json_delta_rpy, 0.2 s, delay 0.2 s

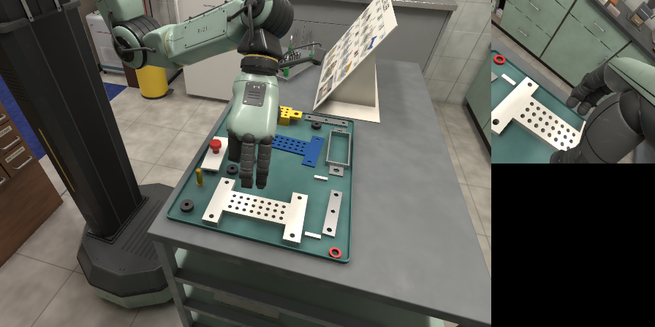R 590 -204 987, -1 2 -100, 13 -99 -2, 65, tips 20 14 149, 31 98 150, 9 99 150, -13 49 80. Camera 703 -604 1370, -24 70 -68, 94 34 1

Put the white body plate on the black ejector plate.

{"arm": {"position": {"x": 1.4, "y": -5.0, "z": -5.2}, "rotation": {"roll": 0.0, "pitch": 0.0, "yaw": -0.6}}}
